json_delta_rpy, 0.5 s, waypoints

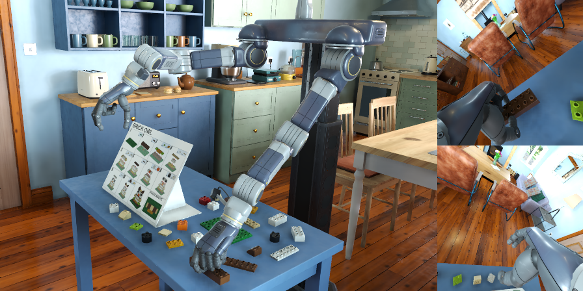R 711 -167 342, 0 0 -100, 92 -38 0, 60, tips 15 10 124, 24 84 125, 6 84 125, -10 40 67, -21 39 60. L 662 267 31, 0 0 -100, -100 -1 0, 16, tips 17 -24 107, 17 -66 108, 6 -44 67, -9 -40 59, -21 -40 54. Base. Camera 1239 975 641, -62 -73 -28, -77 64 3

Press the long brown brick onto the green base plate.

{"right": {"position": {"x": 0.4, "y": 0.2, "z": -0.2}, "thumb": {"thumb_x": 0.1, "thumb_y": 0.0, "thumb_z": 0.0}, "index": {"index_x": 0.2, "index_y": 0.6, "index_z": 0.0}, "middle": {"middle_x": 0.0, "middle_y": 0.2, "middle_z": 0.0}, "little": {"little_x": 0.2, "little_y": 0.0, "little_z": 0.1}}, "left": {"position": {"x": -1.2, "y": -0.4, "z": 4.9}, "rotation": {"roll": 0.0, "pitch": 0.1, "yaw": 0.0}, "grip": 0.01, "thumb": {"thumb_x": 0.0, "thumb_y": -9.4, "thumb_z": -3.8}, "index": {"index_x": 1.9, "index_y": 11.9, "index_z": -5.2}, "middle": {"middle_x": 0.0, "middle_y": -1.0, "middle_z": -4.1}, "ring": {"ring_x": -1.0, "ring_y": -1.8, "ring_z": -3.0}, "little": {"little_x": 0.0, "little_y": -1.0, "little_z": -1.7}}, "base": {"forward": 0.0, "left": 0.1, "turn_left": 0.0}}
